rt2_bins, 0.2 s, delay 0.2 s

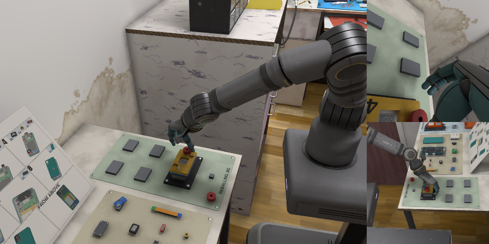R 490 69 57, -1 -1 -100, 75 -67 0, 48, tips -7 2 101, 18 62 106, 3 63 105. Base. Camera 309 728 660, 19 -78 -60, -98 -21 -4

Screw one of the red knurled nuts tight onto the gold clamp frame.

0 118 122 127 128 128 128 140 134 134 126 128 128 128 128 128 128 128 128 128
